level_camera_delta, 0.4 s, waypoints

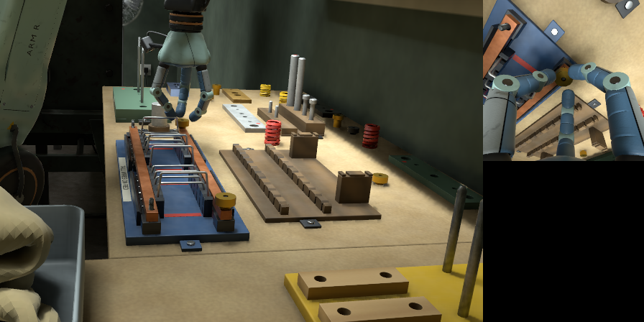R -93 236 1039, 0 100 0, 89 0 46, 25, tips 0 -20 145, 20 4 145, -14 16 145. Base. Camera 304, 2 30 96, 100 -7 0

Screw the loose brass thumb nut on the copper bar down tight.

R500511500500490500503t500497502i500508502m495496501 B500499500
